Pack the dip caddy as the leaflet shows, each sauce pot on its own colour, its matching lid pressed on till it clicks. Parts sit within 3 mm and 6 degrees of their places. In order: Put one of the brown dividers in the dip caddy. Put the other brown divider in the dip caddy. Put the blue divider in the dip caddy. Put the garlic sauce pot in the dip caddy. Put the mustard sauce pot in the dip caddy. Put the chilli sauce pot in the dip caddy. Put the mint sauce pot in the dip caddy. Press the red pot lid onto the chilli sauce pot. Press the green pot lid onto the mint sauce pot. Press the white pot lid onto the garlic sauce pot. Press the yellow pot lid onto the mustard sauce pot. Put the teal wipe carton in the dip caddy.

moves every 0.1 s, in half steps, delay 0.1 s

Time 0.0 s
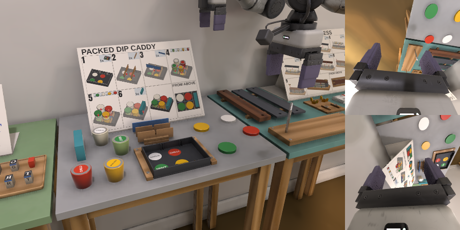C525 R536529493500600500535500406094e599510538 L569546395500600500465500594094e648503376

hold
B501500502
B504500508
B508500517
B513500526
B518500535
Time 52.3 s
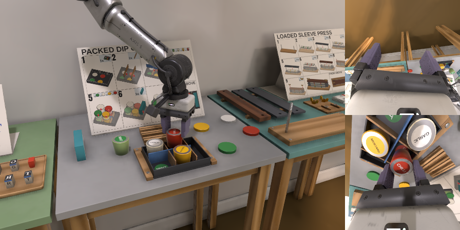C525 R504592415500600500409500541048e447493441 L612546331500600500400500498094e656503400

R500522500e515510504
R498510501
hold
hold
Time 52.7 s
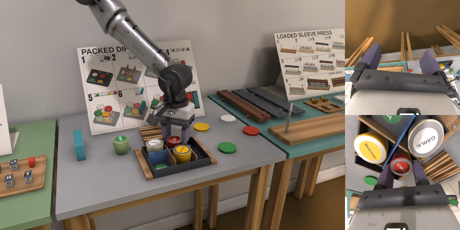C525 R504597415500600500409500541048e451495442 L612546331500600500400500498094e656503400

R500500500
hold
hold
hold
R500500500500500500510
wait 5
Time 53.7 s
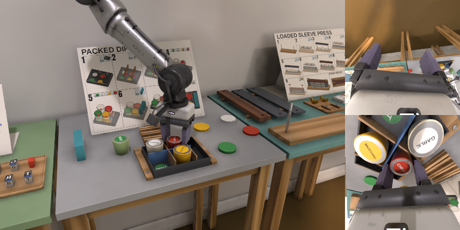C525 R504597415500600500409500541056e450495442 L612546331500600500400500498094e656503400

R500496500
R500486500
R493468499
R480448498
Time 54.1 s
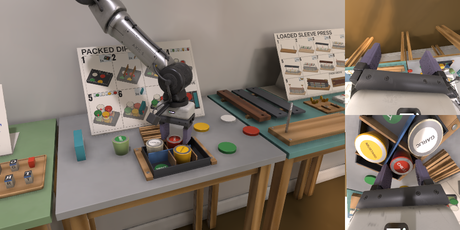C525 R504596415500600500409500541058e450494442 L612546331500600500400500498094e656503400

R453444497500500500513
R418462497
R389482496
R378494494
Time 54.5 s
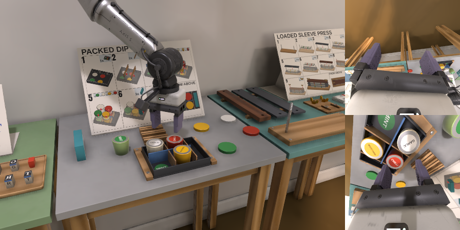C525 R495586414500600500409500541058e440485441 L612546331500600500400500498094e656503400

R380498495
R393500494
R413502496
R442504497
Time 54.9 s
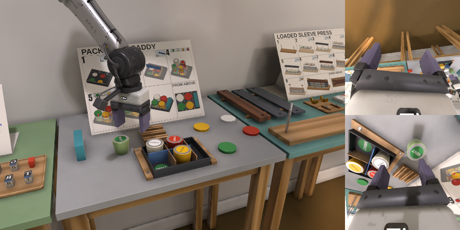C525 R470585413500600500409500541071e429473438 L612546331500600500400500498094e656503400

R470506500
R489508500
R497510499
R500510500
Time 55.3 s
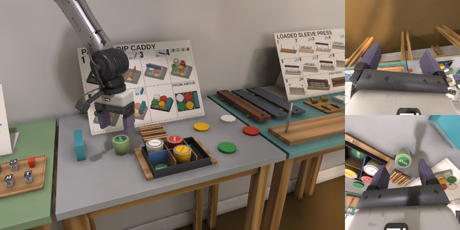C525 R462586413500600500409500541071e427470436 L612546331500600500400500498094e656503400

hold
R500502500
hold
hold
hold
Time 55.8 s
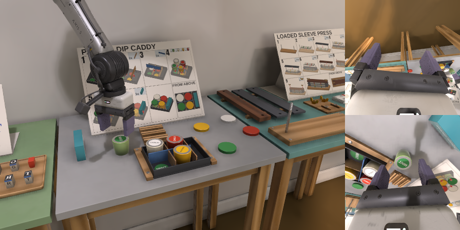C525 R462588413500600500409500541071e428471436 L612546331500600500400500498094e656503400

R500510500
R501522502
R503536501501502502500
R501542502
R500538500
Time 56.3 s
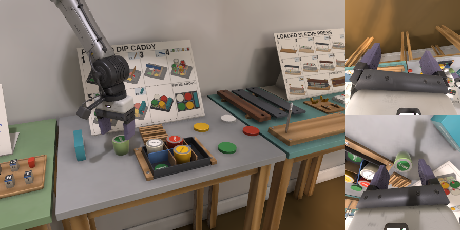C525 R462592413500600500409500541071e430474436 L612546331500600500400500498094e656503400

R498528501500500500460e517522504
R499514498500500500460e511512504
R500506500500500500460
hold
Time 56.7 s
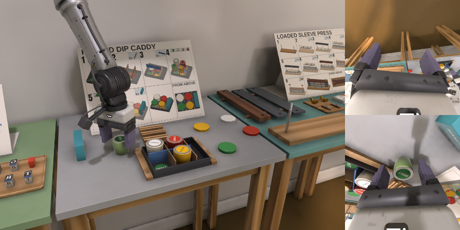C525 R462598413500600500409499542071e434479437 L612546331500600500400500498094e656503400

R500500500500500500460
R500498500500500500460
R500498500500500500460
R500500500500500500490
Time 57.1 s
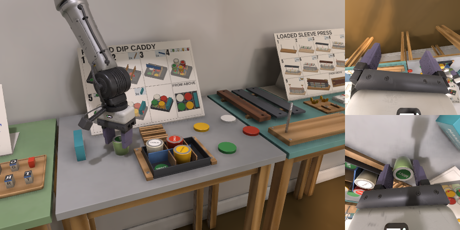C525 R462598413500600500409499541048e434479437 L612546331500600500400500498094e656503400

R500498500500500500490
R500488500500500500490
R502472499
R508448494
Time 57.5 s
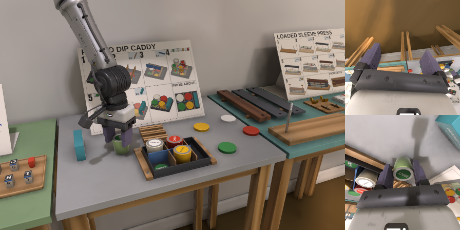C525 R462597413499600500409499541047e433478437 L612546331500600500400500498094e656503400

R523430483
R549434463
R578454444
R599478431
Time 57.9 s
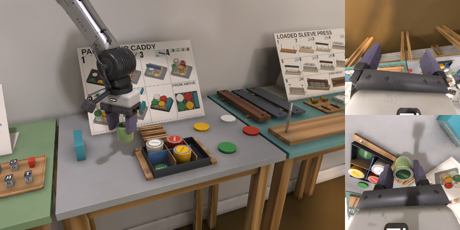C525 R469584408499600500409499541047e429472436 L612546331500600500400500498094e656503400

R600494430
R588502438
R574504448
R547512467
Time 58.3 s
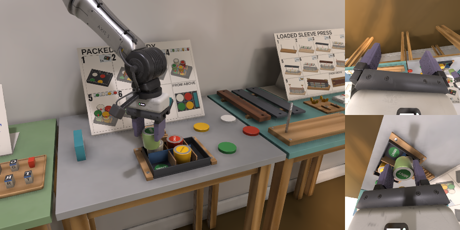C525 R488583394499600500409499541047e436482430 L612546331500600500400500498094e656503400

R524520485
R507520497
R502514499
R499508498
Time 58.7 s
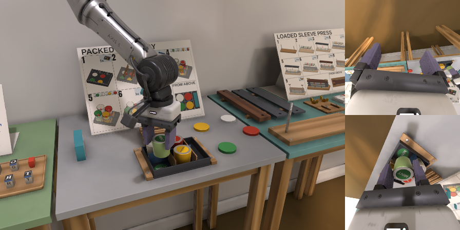C525 R493586391499600500409499541047e442488428 L612546331500600500400500498094e656503400

R498506501
R498504501
hold
hold
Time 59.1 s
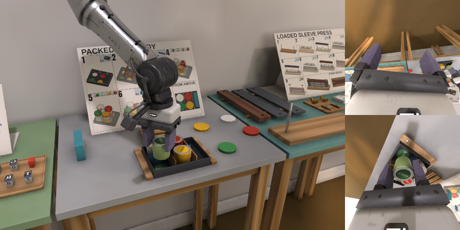C525 R493587391499600500409499541047e442489428 L612546331500600500400500498094e656503400

hold
R499512498
R499526498499500498500
R499538498e521520504
R500540500
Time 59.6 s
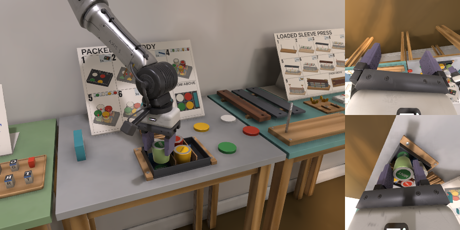C525 R493591391500600500409500541047e444490427 L612546331500600500400500498094e656503400

R501532502
R500520500
R499510498
hold
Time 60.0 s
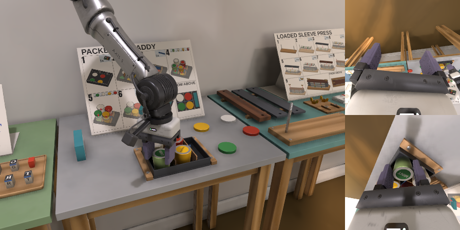C525 R493597391500600500409500541047e447493428 L612546331500600500400500498094e656503400

hold
hold
R500500500500500500510
hold
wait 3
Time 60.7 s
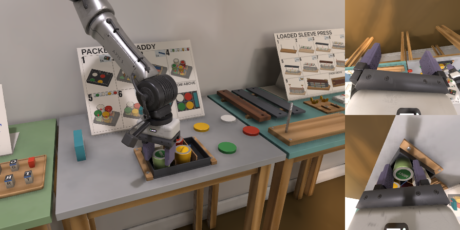C525 R493597391500600500409500541049e448494428 L612546331500600500400500498094e656503400

hold
R500492500
R500482500
R508474508500500500516
